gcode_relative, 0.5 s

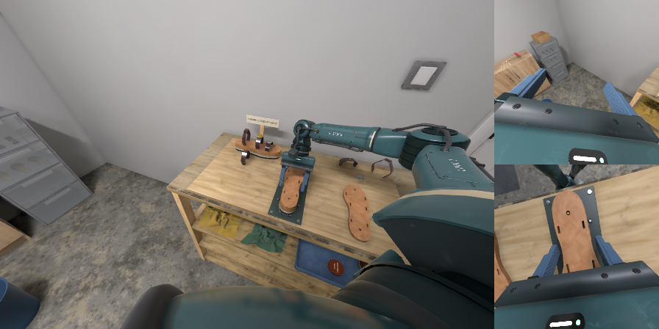R 417 -372 868, -30 31 -90, 72 69 0, 69. L 400 417 1234, 95 11 -29, -1 -92 -39, 110. Base. Head -26 40. Camera 106 -37 1325, 69 -33 -64, -43 -90 0

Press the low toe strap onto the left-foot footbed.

T1 G91 G1 X0.5 Y-3.7 Z22.2 A0.1 B0.1 C-1.5 S87.8
